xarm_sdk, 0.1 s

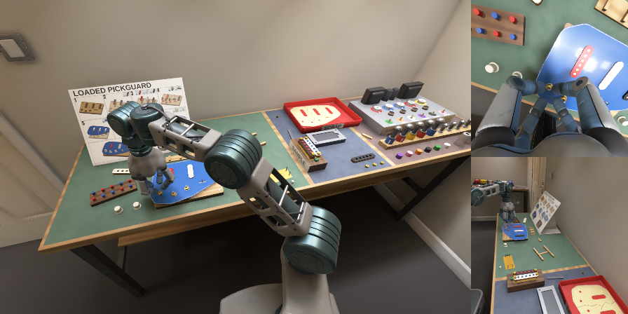R 459 402 71, 0 0 -100, -16 -99 0, 25, tips 0 -23 156, 20 0 155, 0 21 155, -19 0 154. Base. Head -3 44. Camera 22 159 614, 72 -3 -69, -5 -100 0
arm.set_servo_cartesian([459.2, 402.0, 71.2, -179.9, 0.1, -9.1])
arm.set_gripper_position(131)
arm.move_thumb(0.0, -23.0, 155.7)
arm.move_index(19.5, 0.0, 154.6)
arm.move_middle(0.0, 20.6, 154.8)
arm.move_ring(-19.1, 0.0, 154.5)
base.move(0.0, 0.0, 0.0)
head.move(-2.7, 44.0)

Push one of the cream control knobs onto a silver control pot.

arm.set_servo_cartesian([455.4, 414.2, 92.0, -179.9, 0.1, 5.8])
arm.set_gripper_position(179)
arm.move_thumb(0.0, -26.6, 157.2)
arm.move_index(26.4, 0.0, 157.3)
arm.move_middle(0.0, 26.9, 157.1)
arm.move_ring(-26.1, 0.0, 157.2)
head.move(-2.6, 44.0)
